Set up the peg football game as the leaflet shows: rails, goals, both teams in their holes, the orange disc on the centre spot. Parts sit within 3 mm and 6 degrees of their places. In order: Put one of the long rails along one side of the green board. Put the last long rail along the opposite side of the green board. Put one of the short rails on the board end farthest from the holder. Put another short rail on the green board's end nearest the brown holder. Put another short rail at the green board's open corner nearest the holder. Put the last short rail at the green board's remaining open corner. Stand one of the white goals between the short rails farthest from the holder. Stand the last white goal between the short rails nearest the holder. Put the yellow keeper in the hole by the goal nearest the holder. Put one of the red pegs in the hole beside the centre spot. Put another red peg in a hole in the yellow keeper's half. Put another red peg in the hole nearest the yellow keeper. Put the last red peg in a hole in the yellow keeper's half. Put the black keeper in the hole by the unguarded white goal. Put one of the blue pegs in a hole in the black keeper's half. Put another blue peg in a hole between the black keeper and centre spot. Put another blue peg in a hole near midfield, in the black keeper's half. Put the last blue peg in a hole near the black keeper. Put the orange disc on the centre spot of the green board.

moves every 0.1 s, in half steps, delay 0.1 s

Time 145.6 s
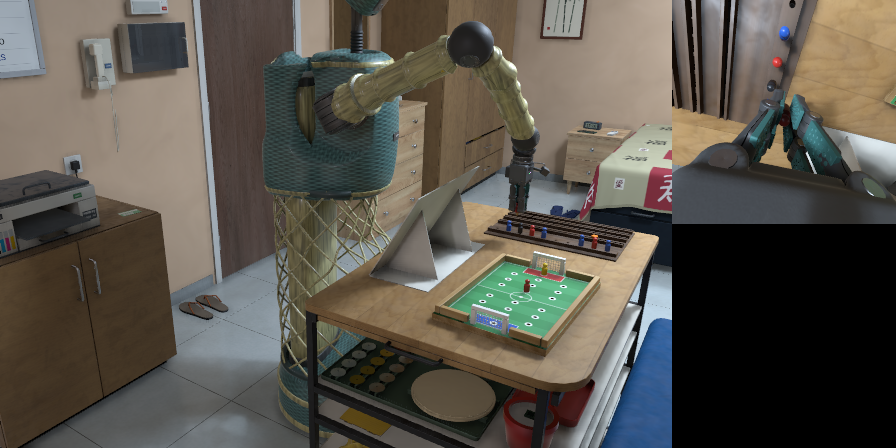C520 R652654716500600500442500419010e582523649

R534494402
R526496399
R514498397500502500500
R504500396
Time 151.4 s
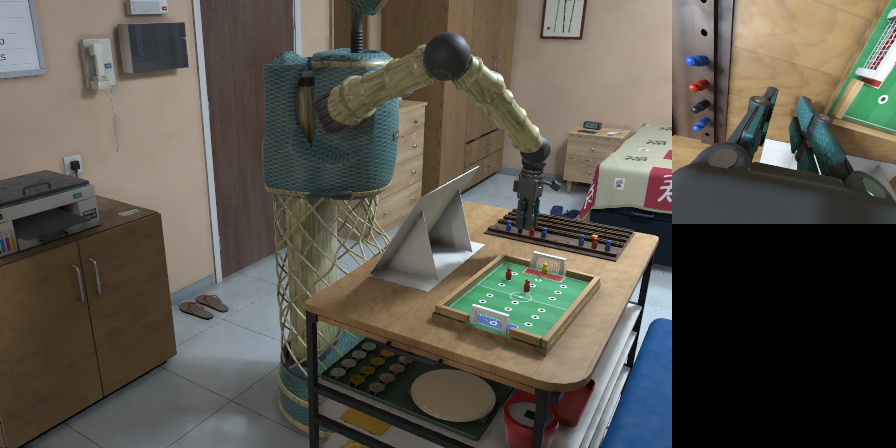C520 R649657693500600499441500419028e571528636

R549508597
R545510590
R538512579
R531512564500498500500
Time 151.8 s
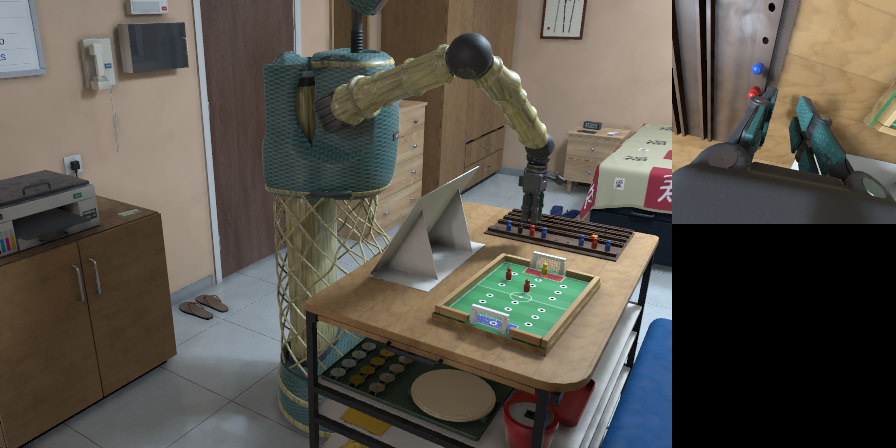C520 R659660712500600499441500419028e586529649

R524514548
R516518529
R508518513
R503510503
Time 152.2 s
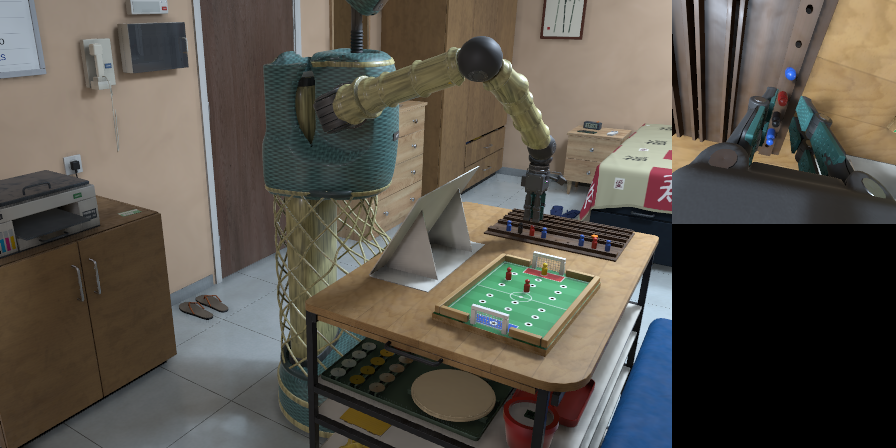C520 R663663720500600499442499418028e593532655

hold
R499500502
hold
R500504500
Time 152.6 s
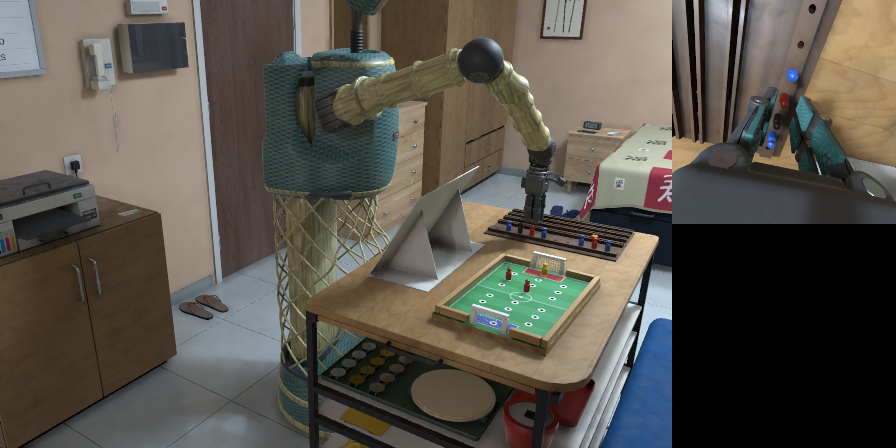C520 R663664720500600499442500418028e593532655

R500516500
R500530500
R500538500
R500538500
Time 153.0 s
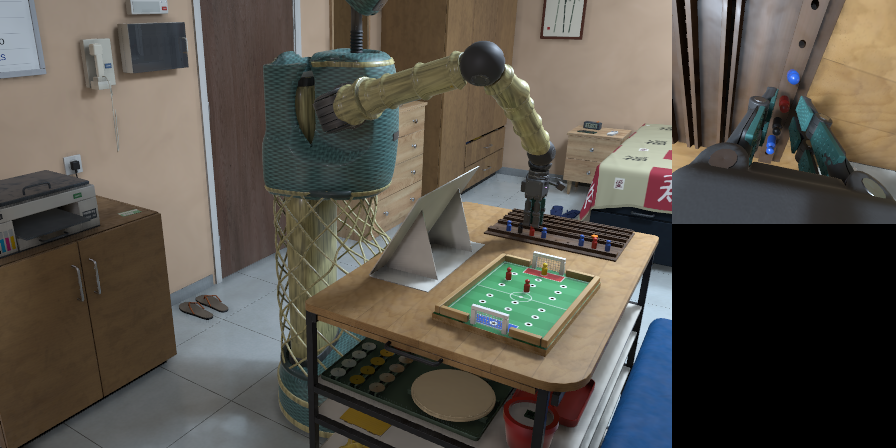C520 R663669720500600499442500418028e595536655

R498532499
R498526499
R500514500
hold
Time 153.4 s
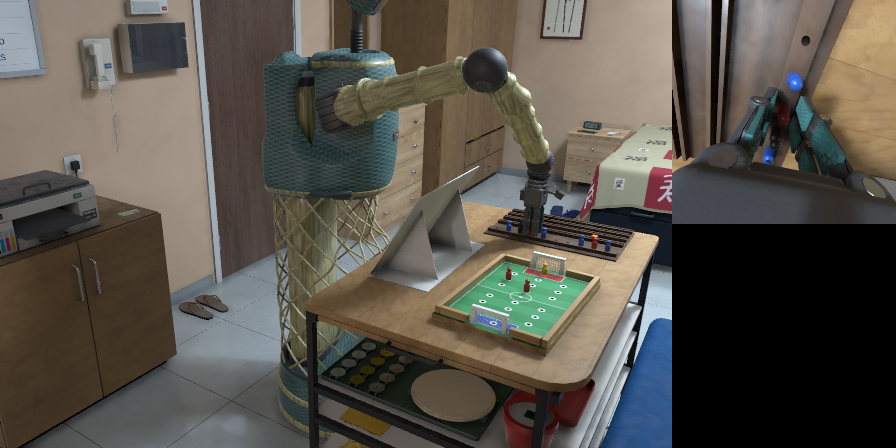C520 R663675720500600499442500418028e597539656

R500500500
R500500500501500498472
hold
R500500500500500500500
hold
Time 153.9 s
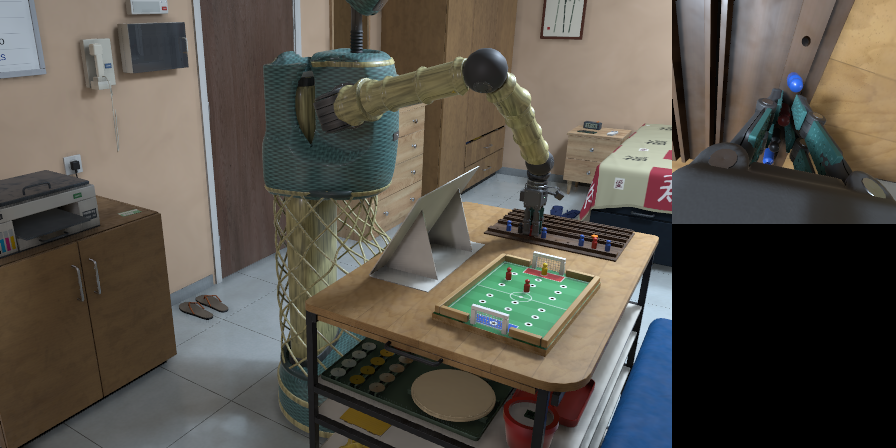C520 R663675720501600500442500418011e596539656

R499496502
R499480502
R499462497
R495444484
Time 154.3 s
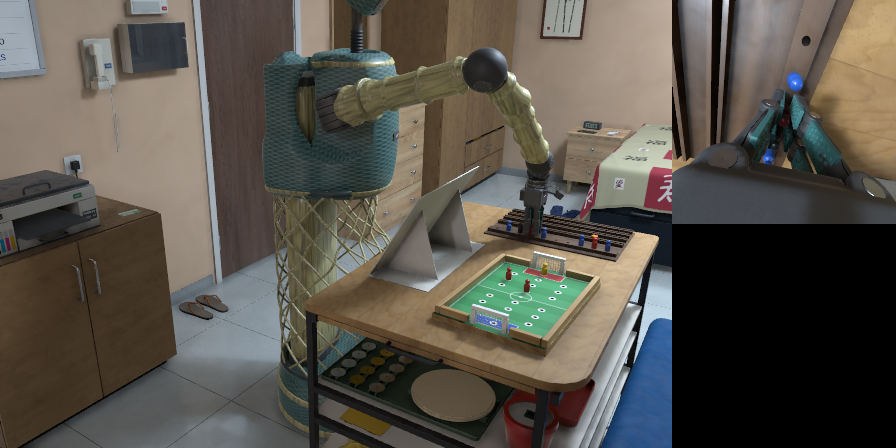C520 R663672720501600500442500418011e595536655

R490436467
R485440440
R478454416
R474466404499502502500
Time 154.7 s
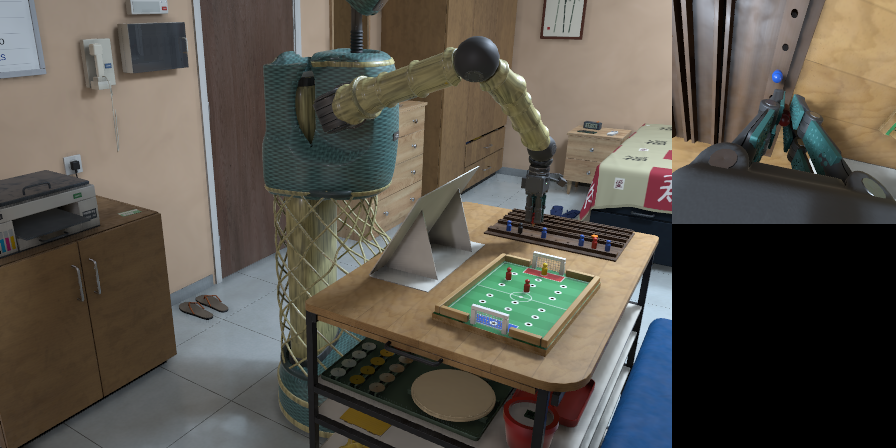C520 R660660710501600500442500418010e583530646

R473476400499502502500
R475484400
R474490398500502500500
R474494398
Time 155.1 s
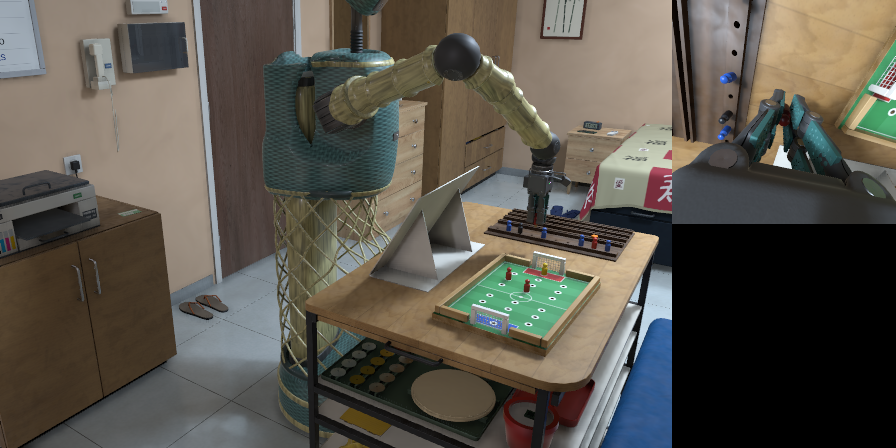C520 R654655688501600500441500419010e568529634

R474496398
R474500398
R474502398
R474506398497502501500
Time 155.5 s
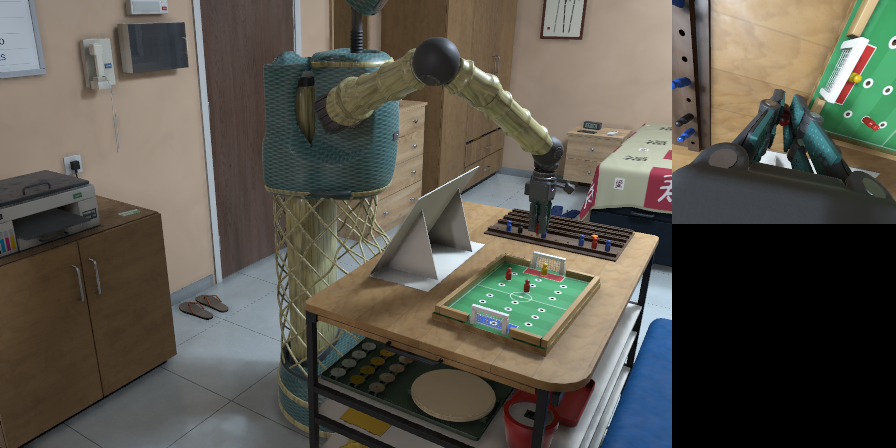C520 R649655665501600500441501419010e554532624

R473510400e444522466
R476516403
R476526409500502500500
R479534425
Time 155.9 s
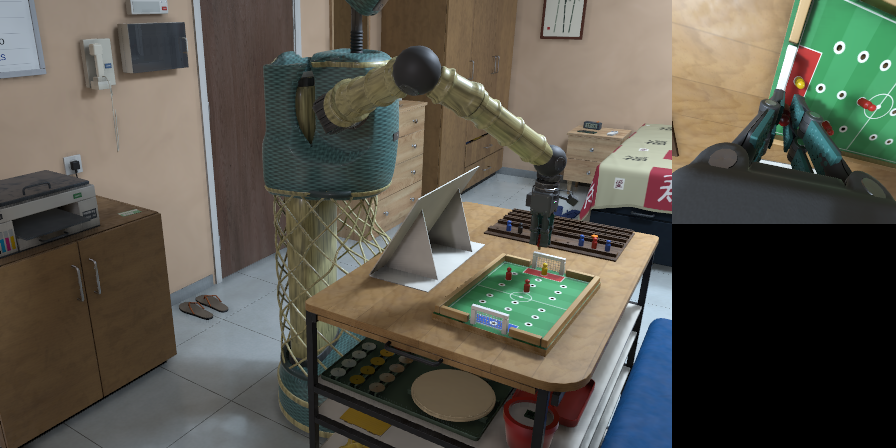C520 R643657644500600499440500420010e543537617

R484542442
R492542463
R496538482
R498532495
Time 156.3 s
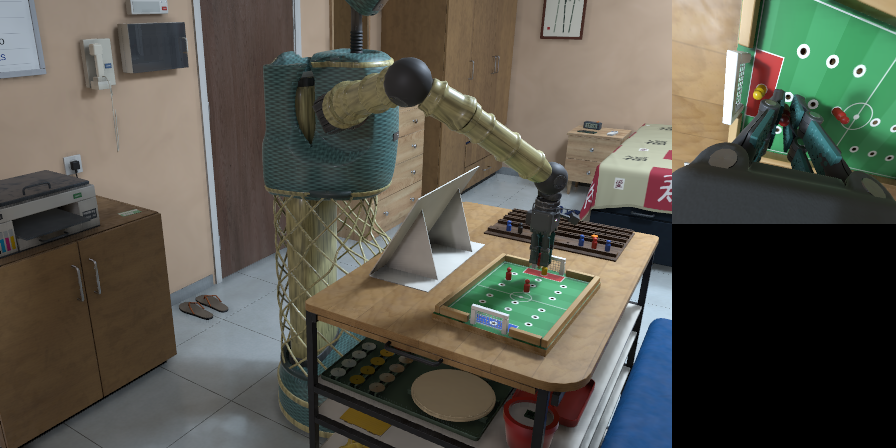C520 R640666632500600500439500420010e541543615

R500520500
R500508500
hold
hold
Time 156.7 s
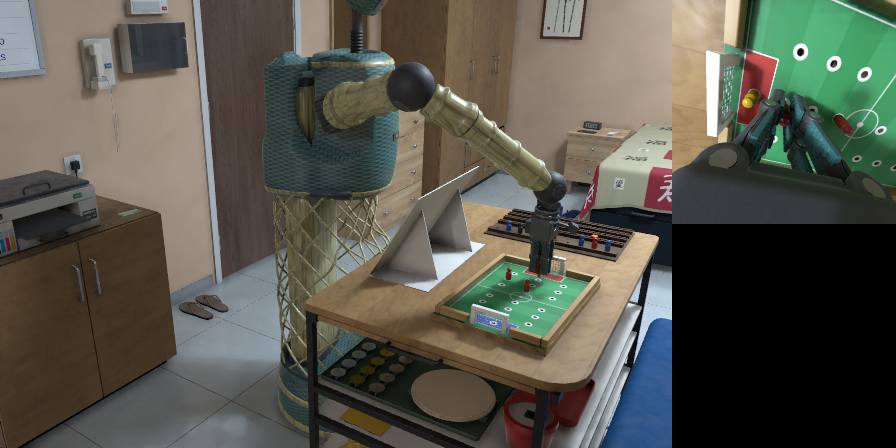C520 R640670632500600499440500420010e542544615

hold
R501502503
R501504503
R499506502
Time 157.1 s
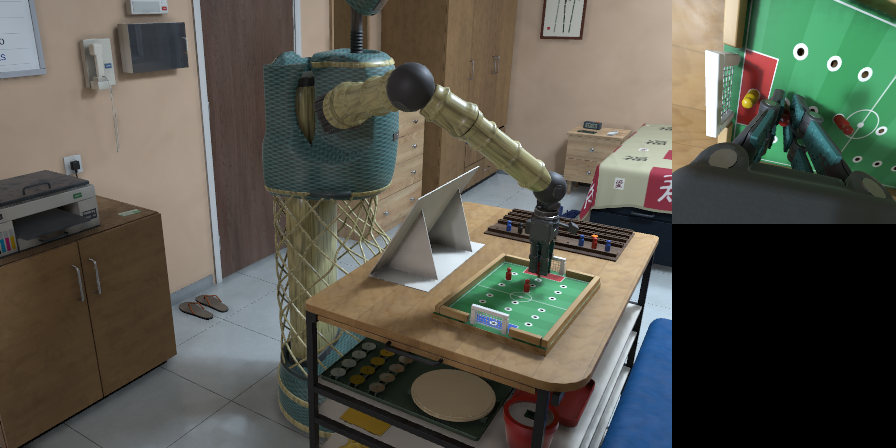C520 R640671632500600499440500420010e542544615

R499506502
R499508502
R500508500
R500510500
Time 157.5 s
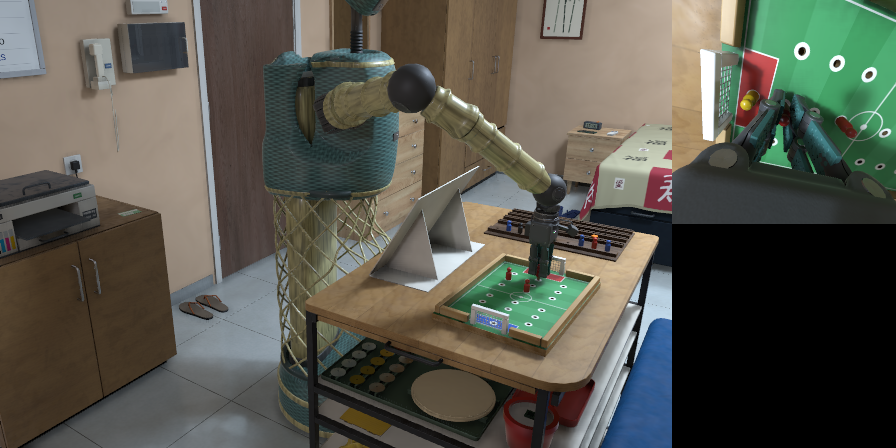C520 R640673632500600499440500420010e543545615

R501510503
R501510503
R500508500
hold
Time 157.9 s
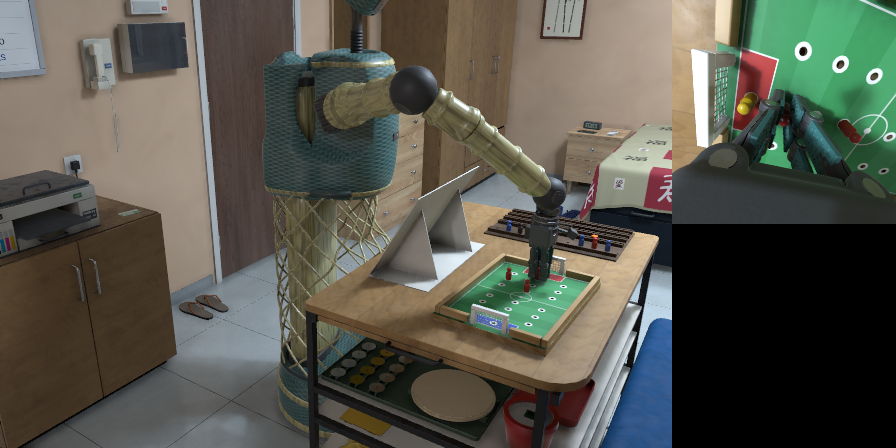C520 R640675632500600499440500420010e544546615

hold
R499500502500500500517
hold
hold
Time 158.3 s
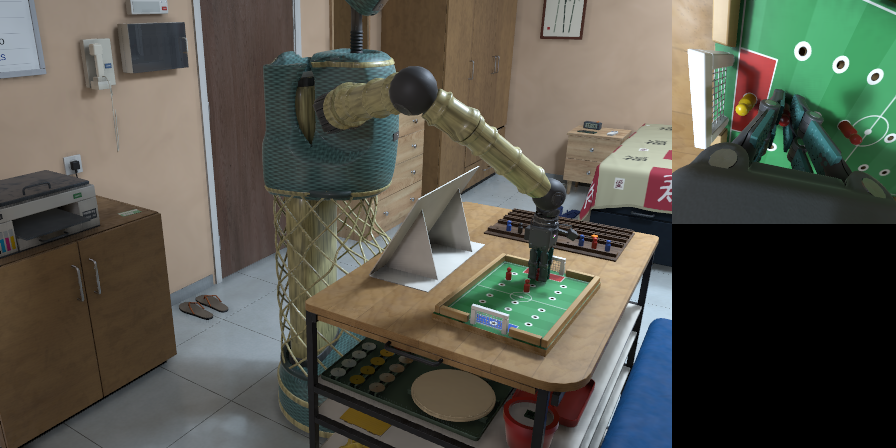C520 R640675632500600499440500420022e544546615

hold
hold
R501480503
R501456503
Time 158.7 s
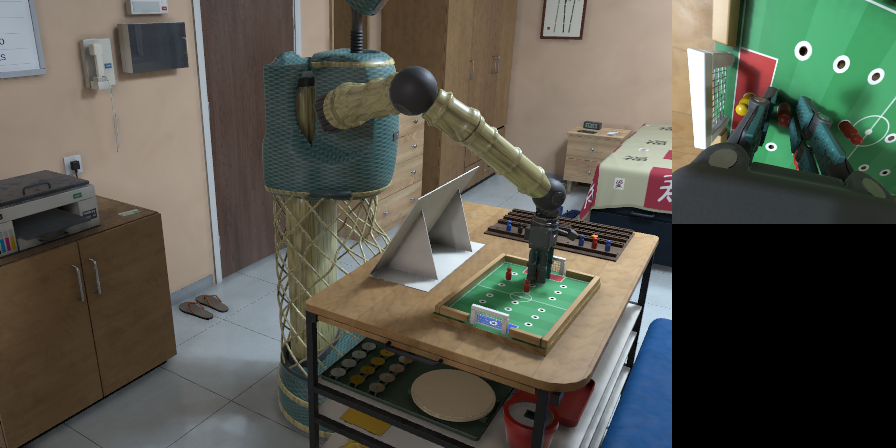C520 R640674632500600499440500420028e544546615

R511438512
R525432526
R546442543
R564460560
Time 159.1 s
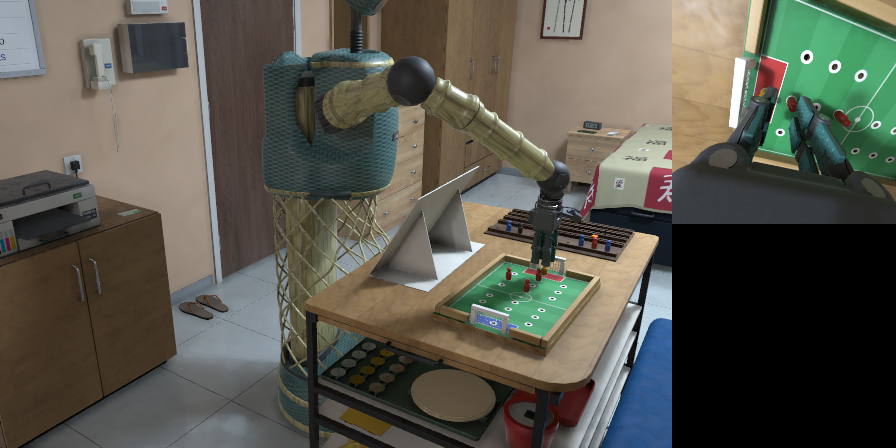C520 R645661637501600499439500420028e545539617

R574476568500498500500
R576484568
R575490570
R575494570
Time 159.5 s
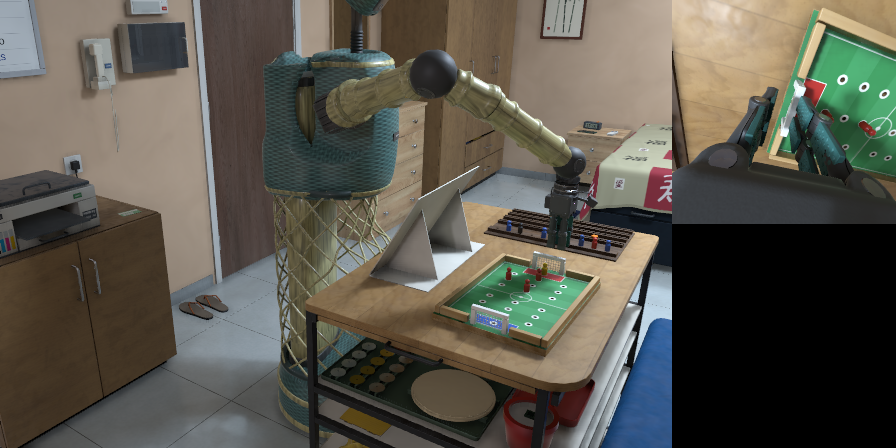C520 R662657652500600500440500420028e561537626

R575500570500498500500
R576502573
R577502571
R577504571
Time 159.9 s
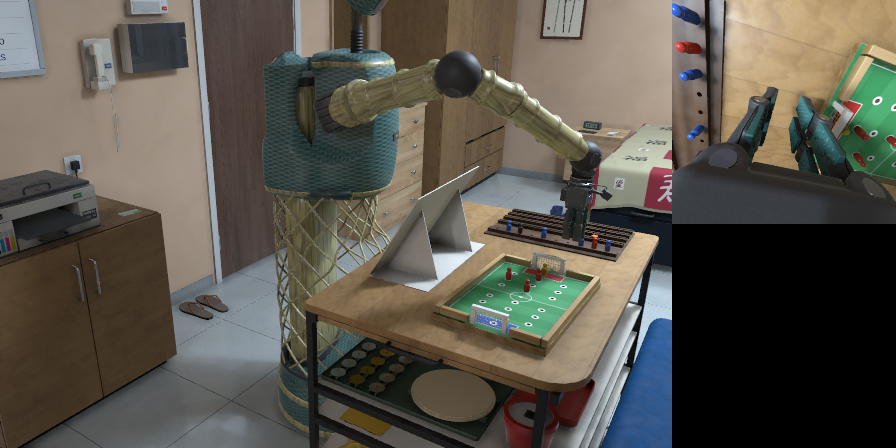C520 R678657667500600500441500419028e578540637

R573506570499498497500
R573508570
R567508563
R559510556
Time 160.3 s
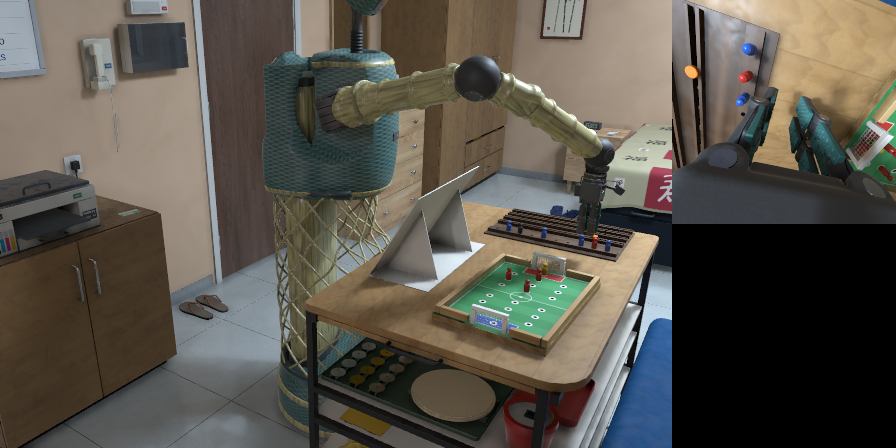C520 R694659682500600499441499419028e592544649

R550512547
R538516536501498498500
R526518524
R511518510
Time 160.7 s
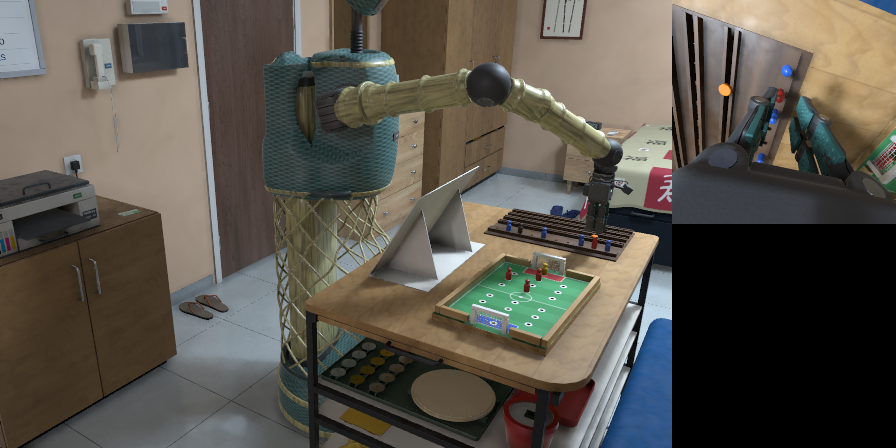C520 R702662690500600500442500418028e600549657

R503510503
R500504500500500500500
hold
R501500503
